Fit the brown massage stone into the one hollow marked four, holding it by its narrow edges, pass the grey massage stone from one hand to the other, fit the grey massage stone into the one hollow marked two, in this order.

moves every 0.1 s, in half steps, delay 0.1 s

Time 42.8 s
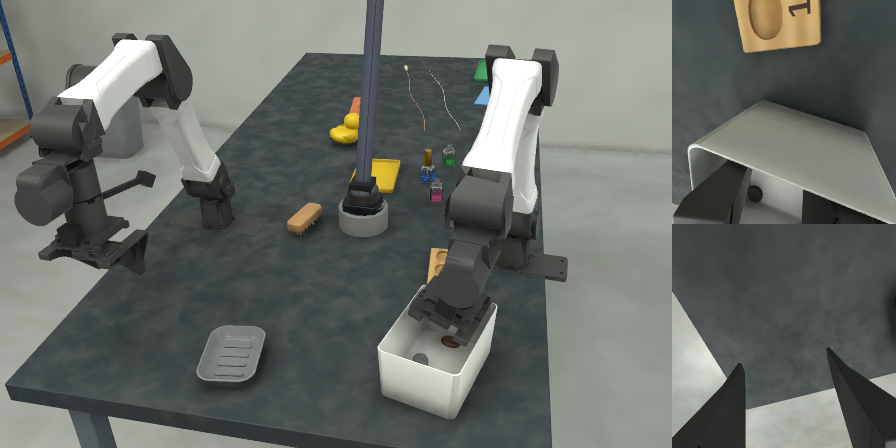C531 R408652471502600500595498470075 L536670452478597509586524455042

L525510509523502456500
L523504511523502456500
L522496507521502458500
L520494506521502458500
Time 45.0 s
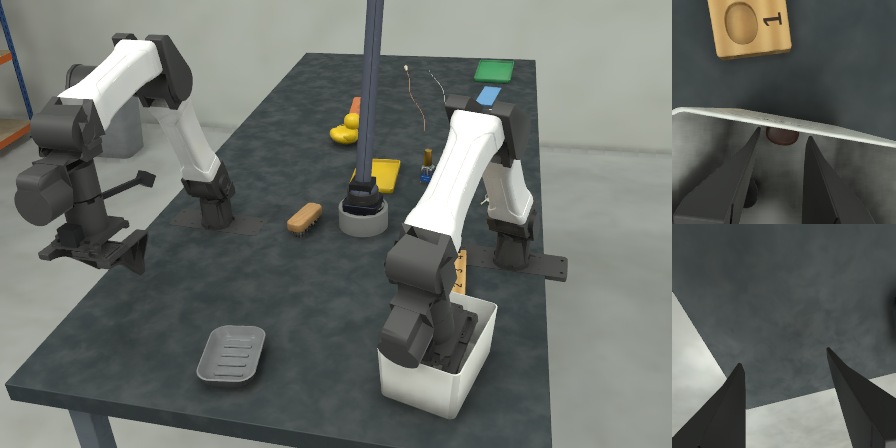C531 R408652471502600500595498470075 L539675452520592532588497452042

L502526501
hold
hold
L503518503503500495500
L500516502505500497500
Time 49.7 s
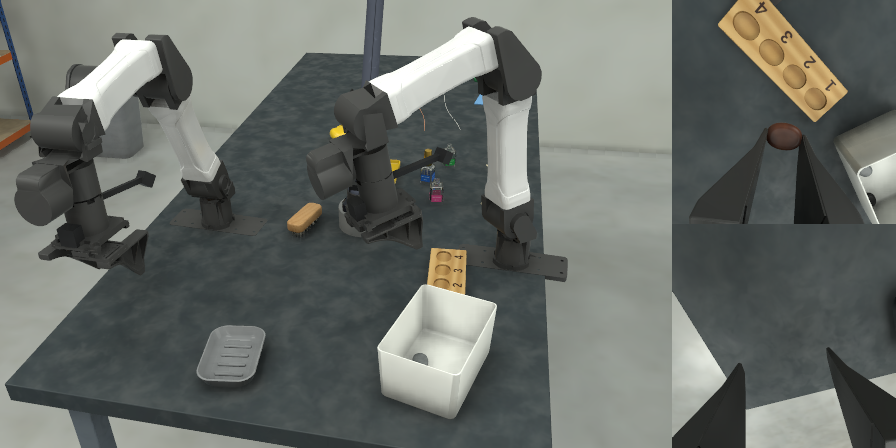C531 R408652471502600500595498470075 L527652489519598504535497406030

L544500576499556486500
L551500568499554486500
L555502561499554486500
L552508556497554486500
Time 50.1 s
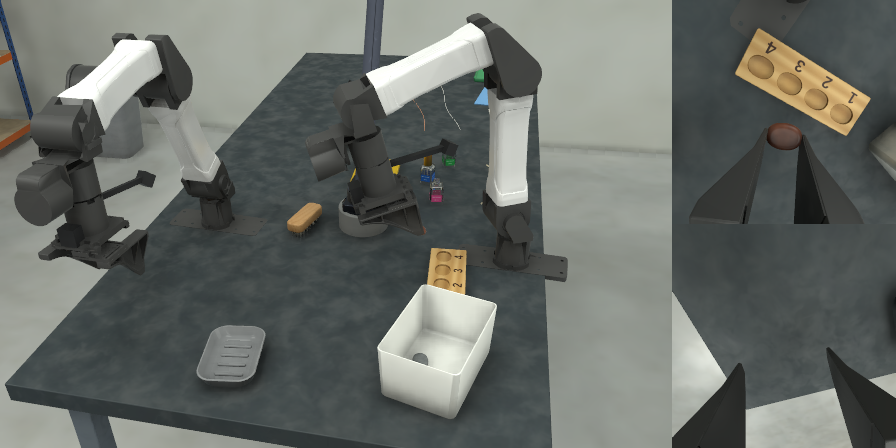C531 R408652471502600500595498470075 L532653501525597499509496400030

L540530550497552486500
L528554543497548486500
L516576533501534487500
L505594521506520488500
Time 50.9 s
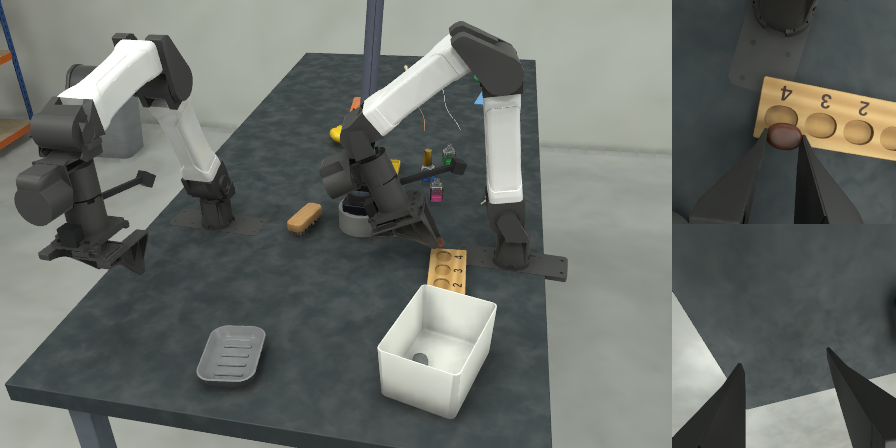C531 R408652471502600500595498470075 L541669510538592492482499402030

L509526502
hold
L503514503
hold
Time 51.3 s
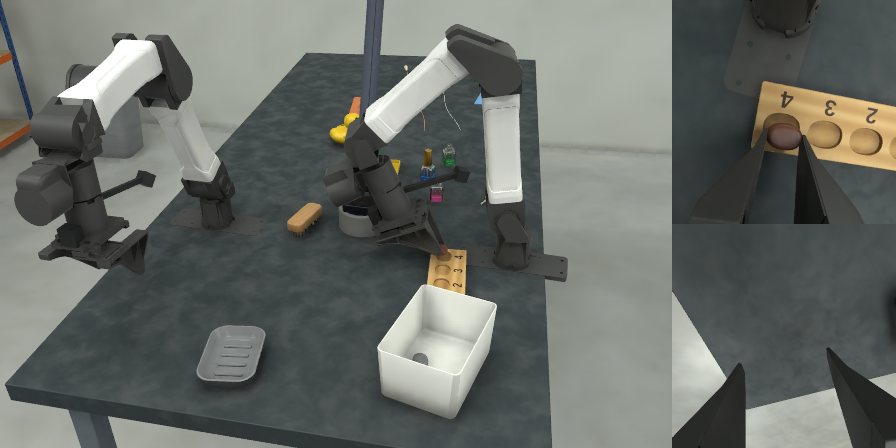C531 R408652471502600500595498470075 L541671510538592492482499402030

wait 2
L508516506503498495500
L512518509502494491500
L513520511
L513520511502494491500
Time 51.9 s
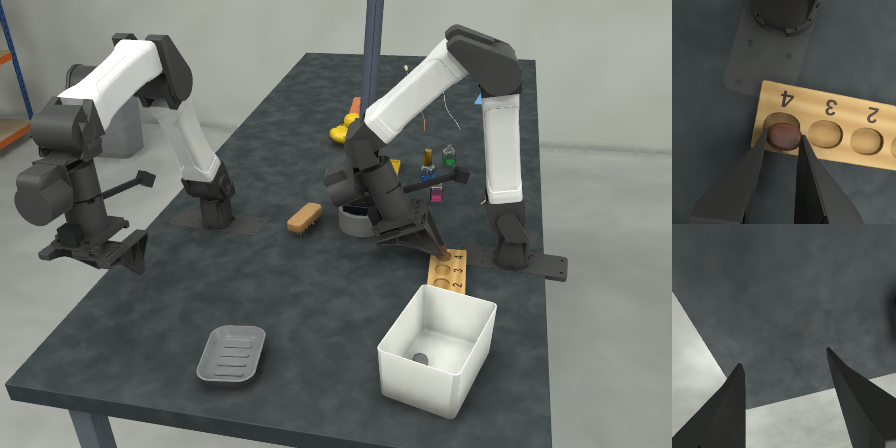C531 R408652471502600500595498470075 L542672510539592492482499402030

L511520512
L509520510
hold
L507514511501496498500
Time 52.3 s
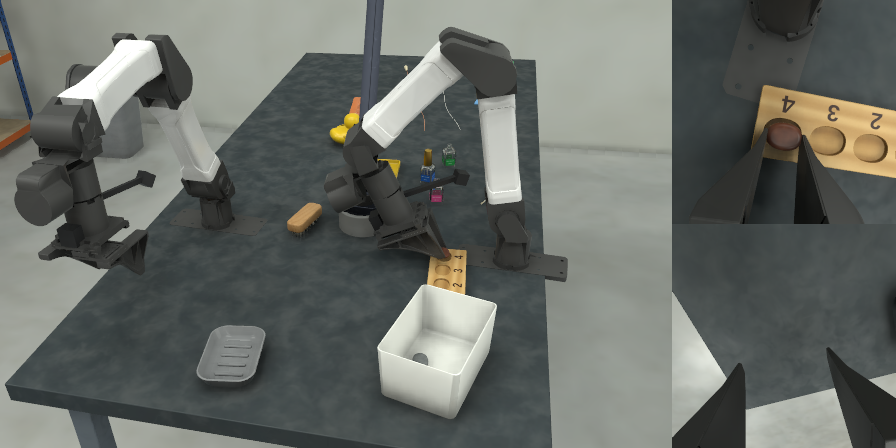C531 R408652471502600500595498470075 L543673511541591492483499401030

hold
hold
hold
L504510509501496498510
L504510509501496498503
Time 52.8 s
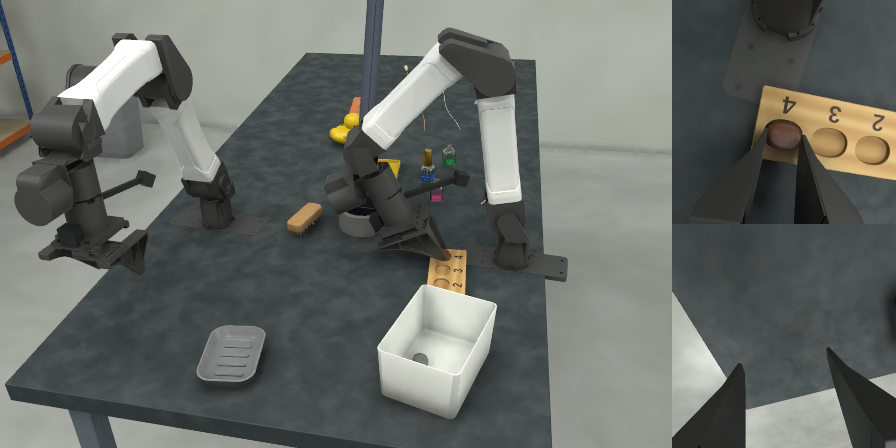C531 R408652471502600500595498470075 L543673511541591492483499401030

L504506509
L500484510
L496458511503498497500
L489434513
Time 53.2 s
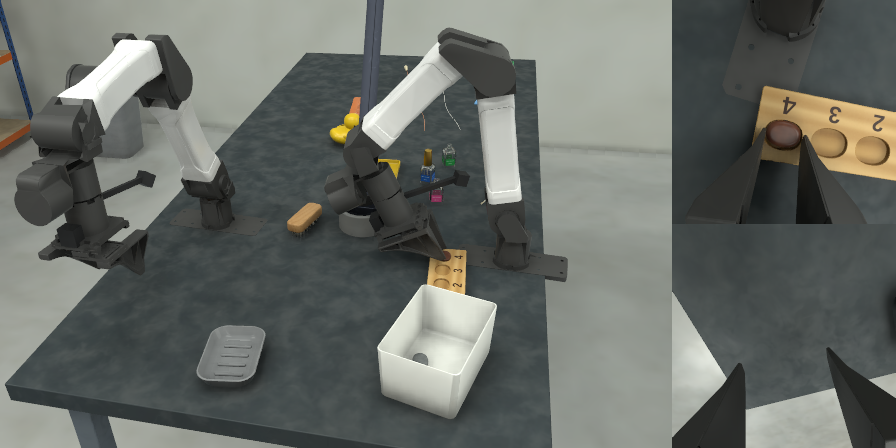C531 R408652471502600500595498470075 L543673511541591492484499401033

L477416516
L471424517503498503500
L477440516503498503500
L491460512503498503500
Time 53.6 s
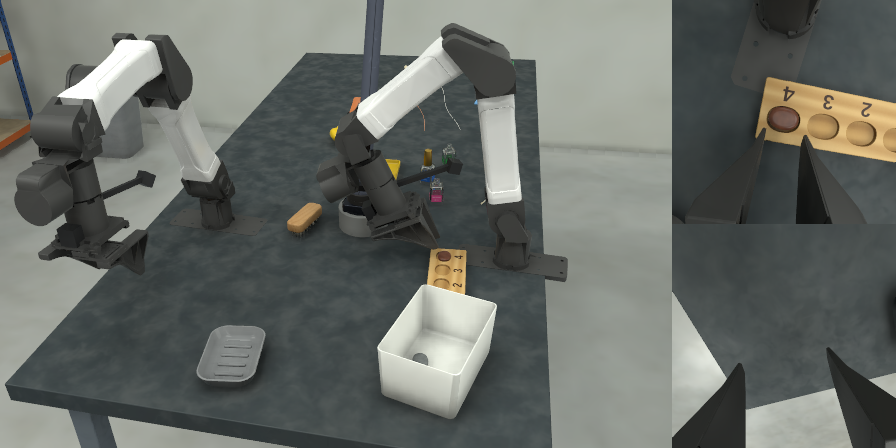C531 R408652471502600500595498470075 L538665511540591492483499401033

hold
L503480512
hold
hold
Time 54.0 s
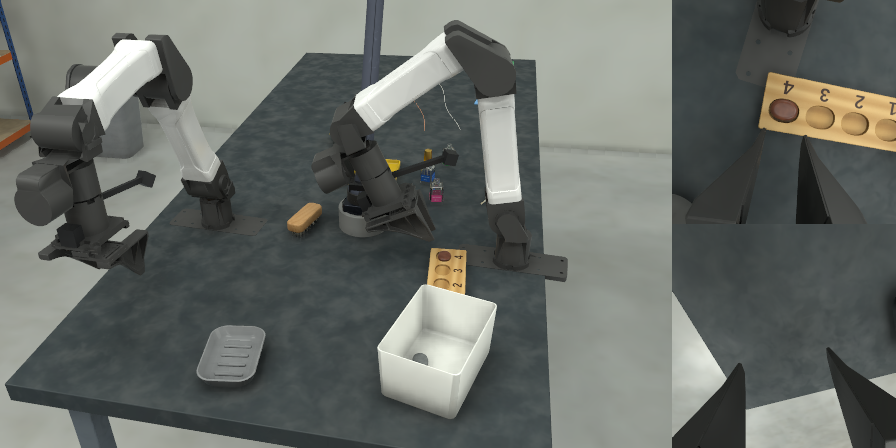C531 R408652471502600500595498470075 L538663511540591492483499401033

hold
L495468503499498515500
L491452498494498528500
L490432494493498541500
L490420494493498551500
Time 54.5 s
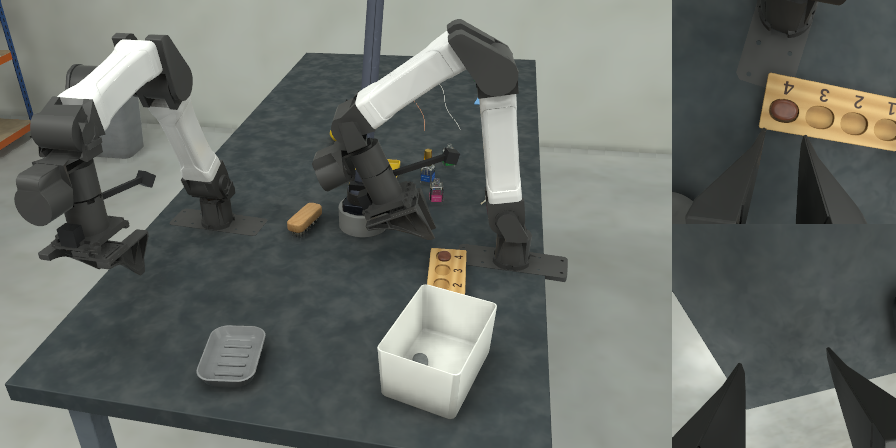C531 R408652471502600500595498470075 L537661511535593492483498401033

L485416489494494553500
L480418486496488552500
L466430485501480551500
L451444485507470548500
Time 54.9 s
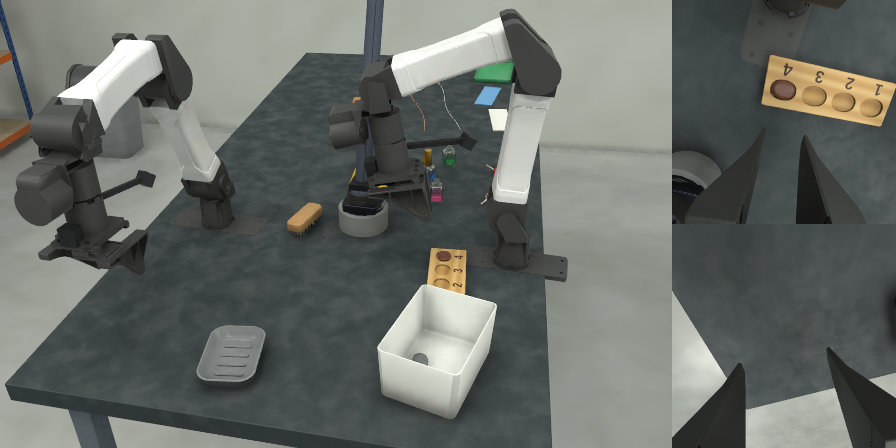C531 R408652471502600500595498470075 L535650511510599493487494401033

L436460472509460539500
L423474458512452532500
L415484444515448529500
L415490435514446525500
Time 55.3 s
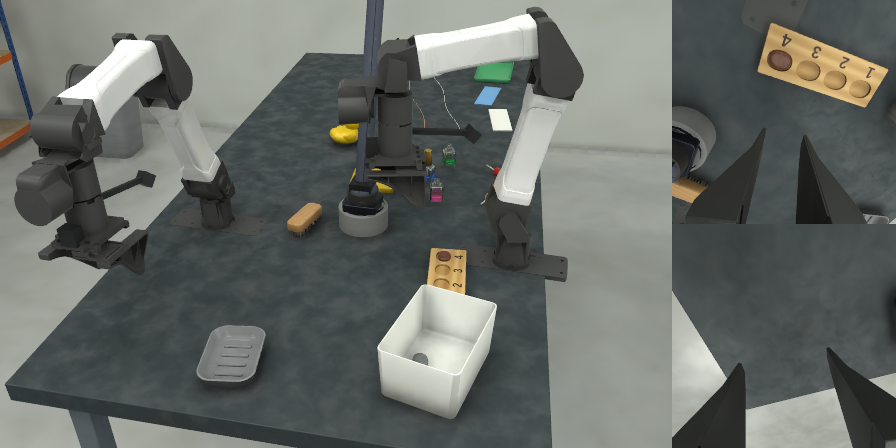C531 R408652471502600500595498470075 L529645506495600496505496400033

L421496426514446524500
L428496420514448524500
L434494411512448524500
L438492401510448524500
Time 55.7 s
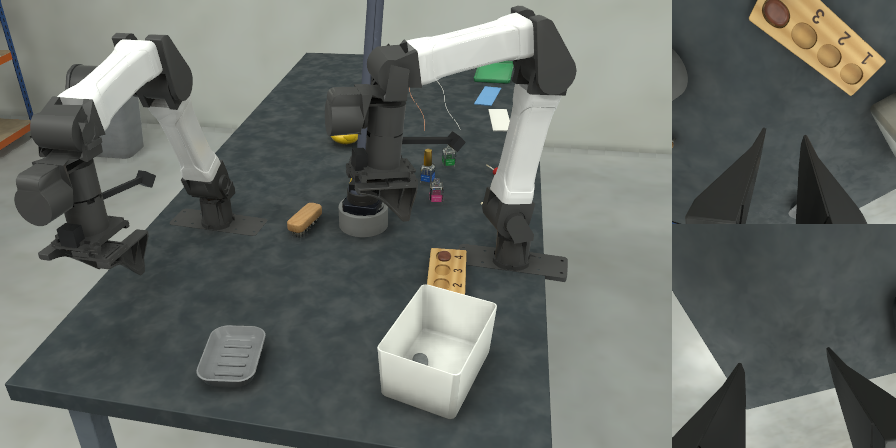C531 R408652471502600500595498470075 L521645494488599498532502405033

L445490396508450525500
L452492390508450525500
L461492384506448527500
L468494378504448526500
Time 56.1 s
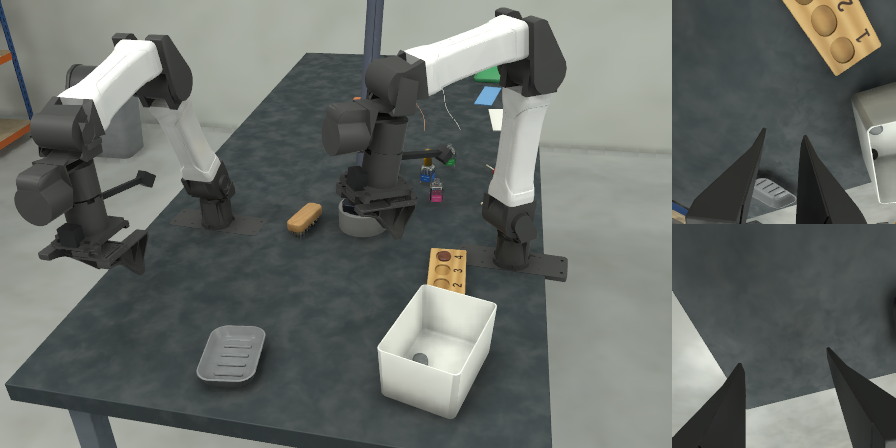C531 R408652471502600500595498470075 L517645478482598497554507416033

L478494370504448526500
L488494361502448526500
L501494354500450527500
L516500355498450527500
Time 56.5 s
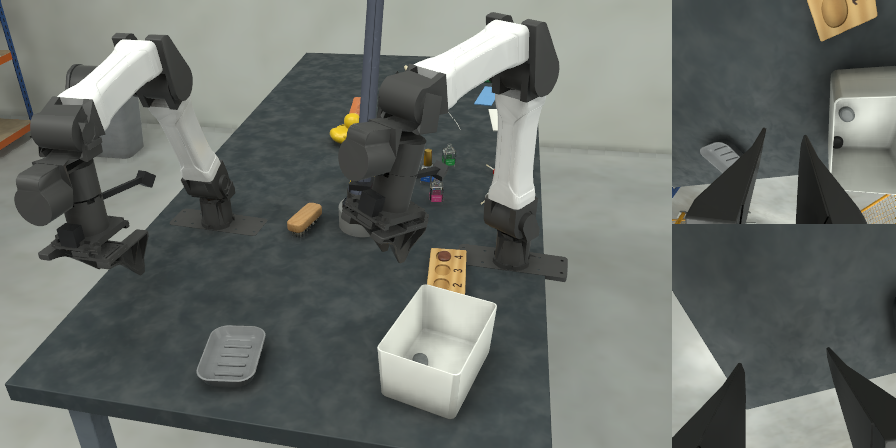C531 R408652471502600500595498470075 L517645460475597492574513434033

L526514371497456523500
L531532392500462518500
L521540431503474512500
L506544466506486507500
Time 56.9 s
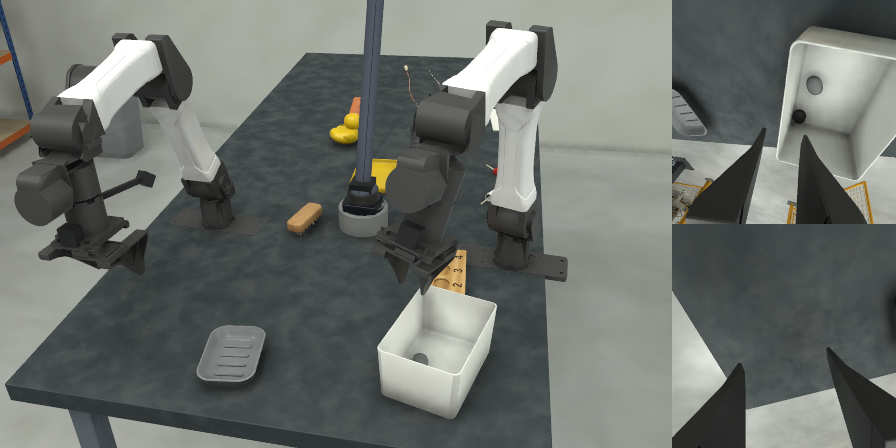C531 R408652471502600500595498470075 L524647442471595485585518451033

L496538491
hold
hold
hold
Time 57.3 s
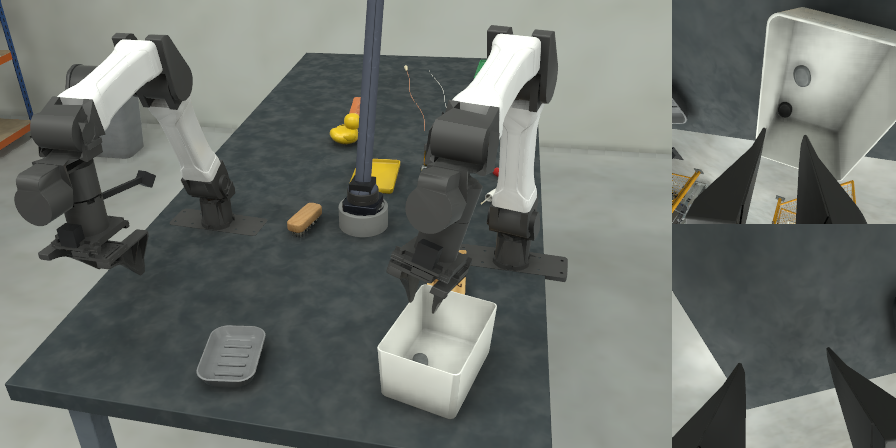C531 R408652471502600500595498470075 L525650439471594484587519454033

L492518500
L492518502
L492522500505496503500
L492542492501496504500
L492568483497496505500
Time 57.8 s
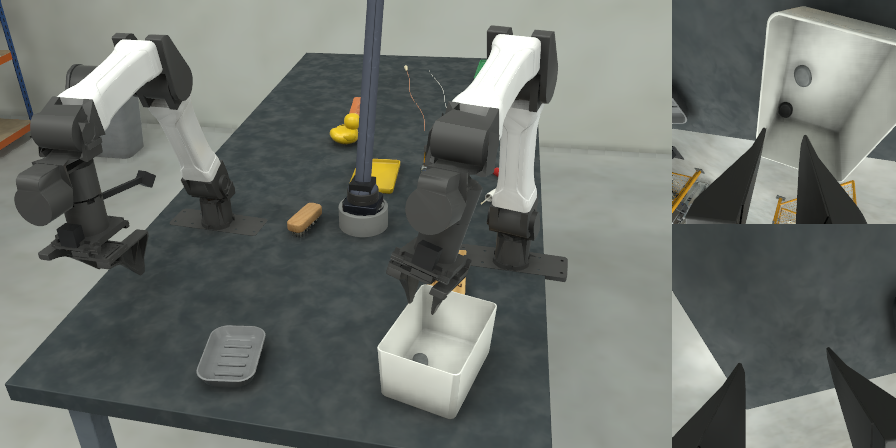C531 R408652471502600500595498470075 L525650439471594484587519454033

L496598482497494503500
L498616484496494501500
L498620490498494499500
L497616497499496496500
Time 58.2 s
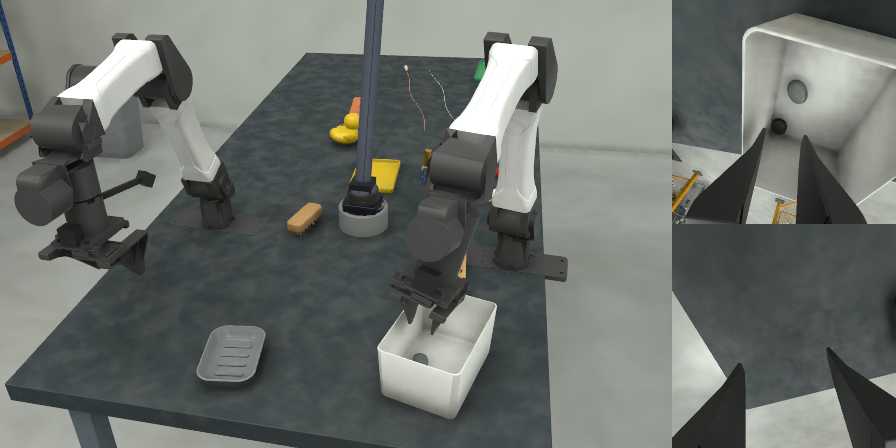C531 R408652471502600500595498470075 L525664440471595485587519455033

L496594501499496496500
L499572502499498496500
L503552503501496494500
L504538501
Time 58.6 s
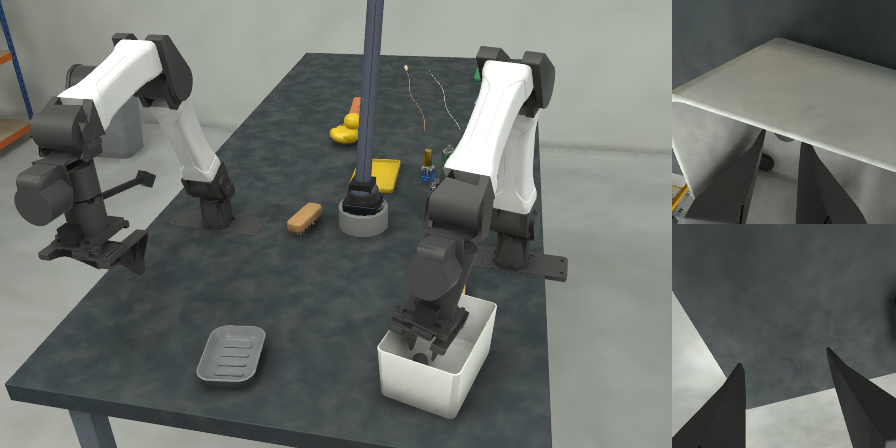C531 R408652471502600500595498470075 L526675441473595486587519455033

L502524491496496491500
L502514481491496488500
L503510477486496485500
L504508474486498483500
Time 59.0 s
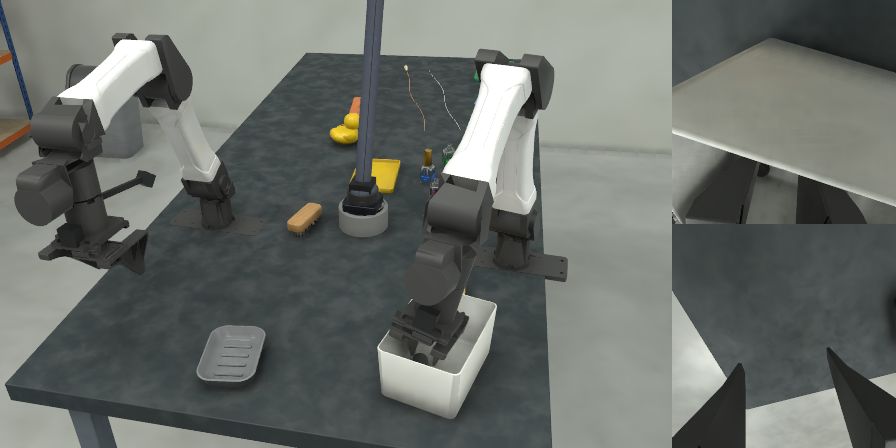C531 R408652471502600500595498470075 L526676441476596485588515455033

L506508472483496481500
L508506472483496479500
L508506472483496479500
L506504472483496481500
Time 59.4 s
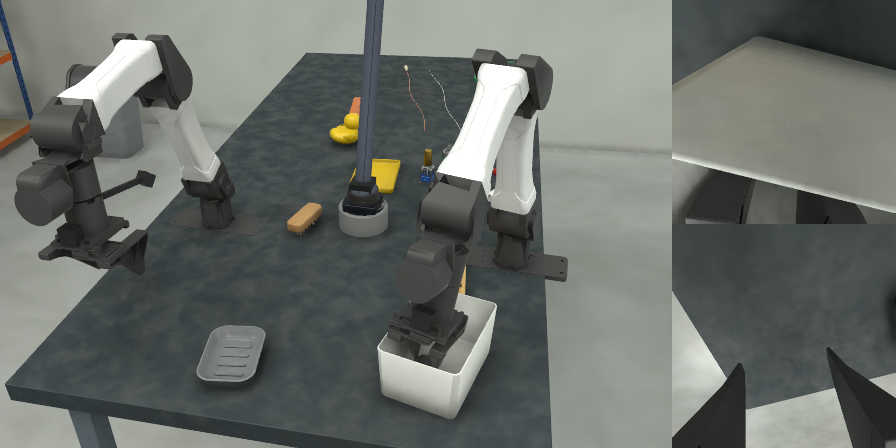C531 R408652471502600500595498470075 L528676440483596480589506454033

L502504475
L499502476490496490505
L495502479
hold
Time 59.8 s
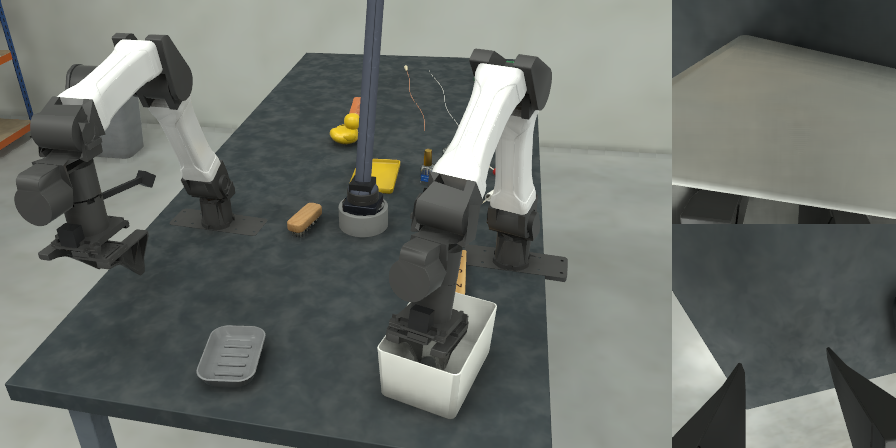C531 R408652471502600500595498470075 L529677439488597477589500454038

L490502482493498497500
L490502484
hold
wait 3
L490502484494498499481
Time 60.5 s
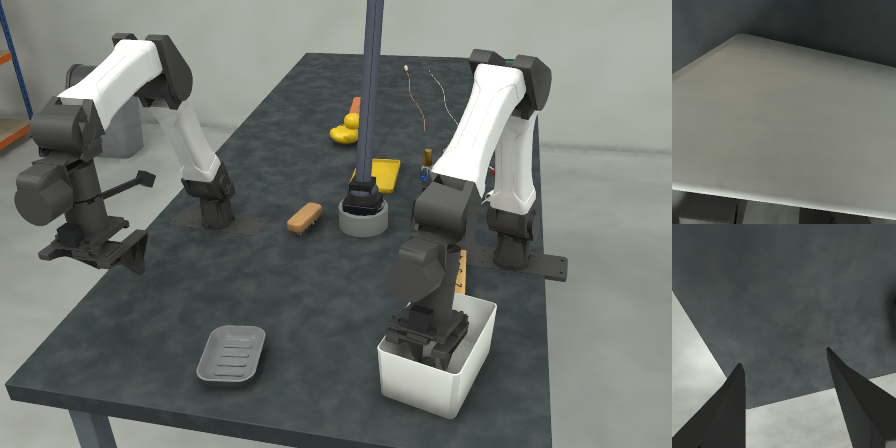C531 R408652471502600500595498470075 L529677439489597477589499455038

hold
hold
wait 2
L491502486496498499490
hold
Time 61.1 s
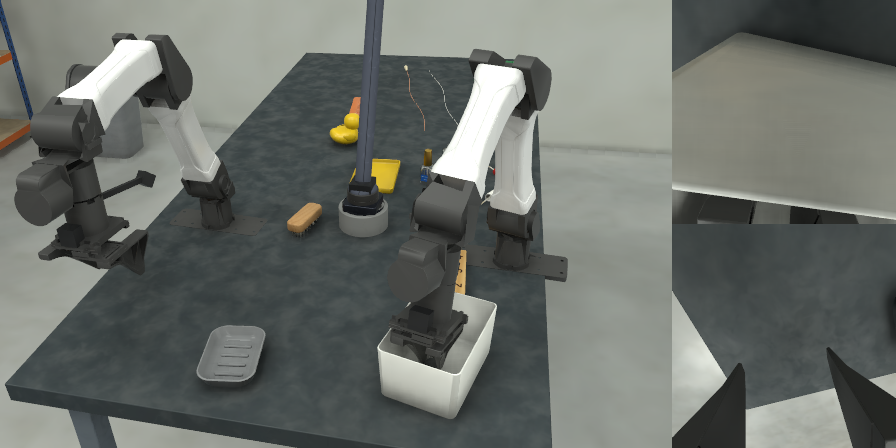C531 R408652471502600500595498470075 L529677438489596476589499455023

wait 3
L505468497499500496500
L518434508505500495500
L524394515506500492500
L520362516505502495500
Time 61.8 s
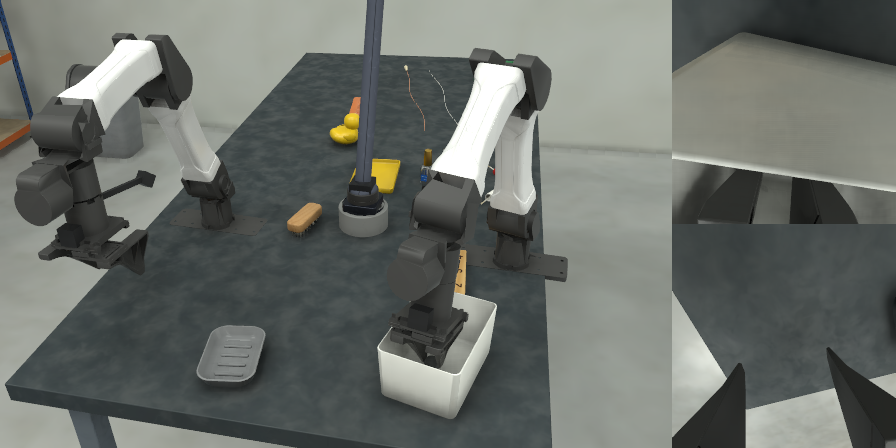C531 R408652471502600500595498470075 L530673439490597478589499455023

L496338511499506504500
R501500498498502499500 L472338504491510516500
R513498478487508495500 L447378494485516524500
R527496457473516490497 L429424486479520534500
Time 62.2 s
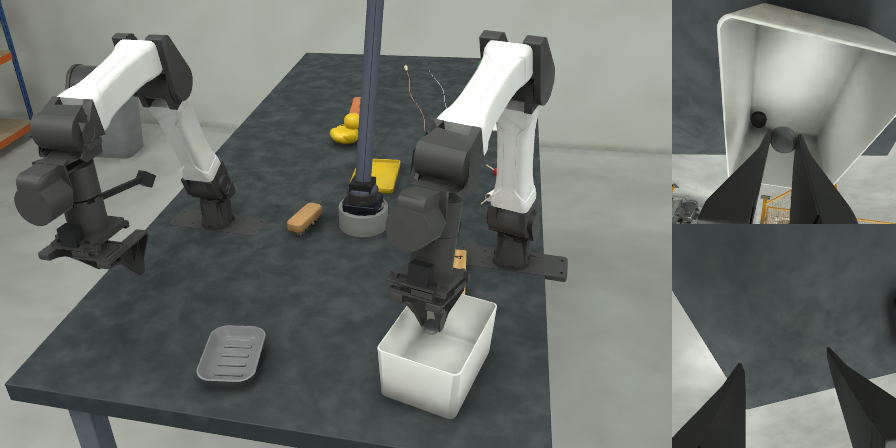C531 R408652471502600500595498470075 L527652436485595473589501454023

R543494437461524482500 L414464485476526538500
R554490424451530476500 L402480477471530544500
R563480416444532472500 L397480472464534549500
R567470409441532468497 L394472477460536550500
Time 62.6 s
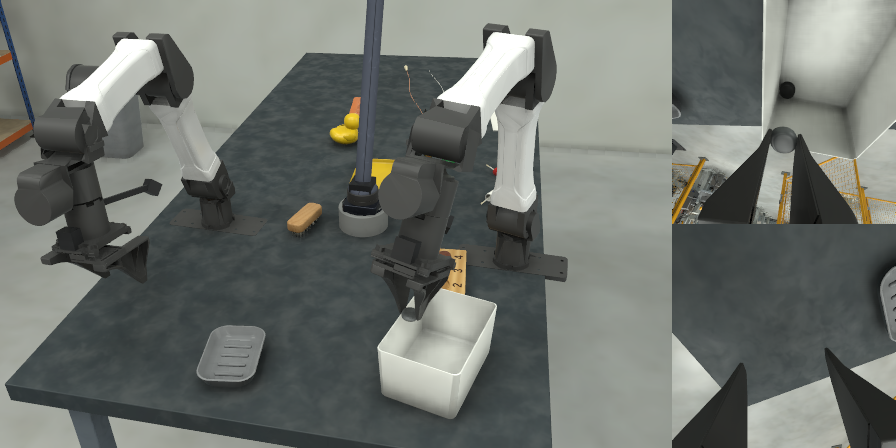C531 R414653464510598483590484460069 L516650434467588467582510444023

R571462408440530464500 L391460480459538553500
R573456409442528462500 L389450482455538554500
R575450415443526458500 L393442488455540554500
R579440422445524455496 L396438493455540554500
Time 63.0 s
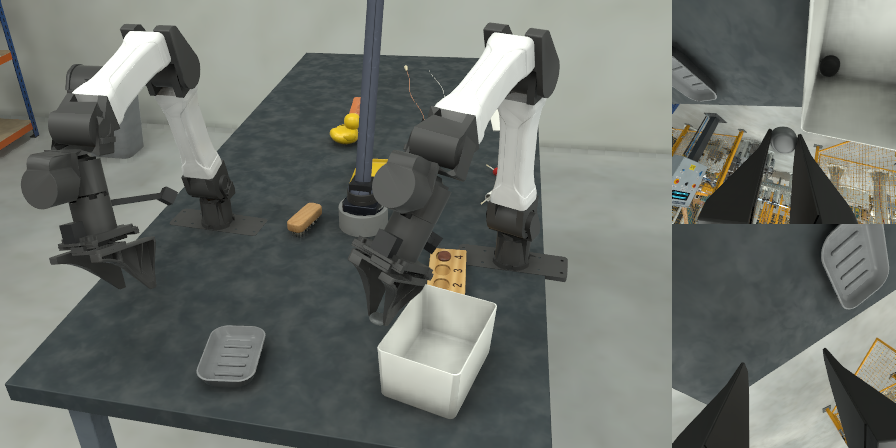C531 R421651456519591464582465454069 L505649433448576461573515433023

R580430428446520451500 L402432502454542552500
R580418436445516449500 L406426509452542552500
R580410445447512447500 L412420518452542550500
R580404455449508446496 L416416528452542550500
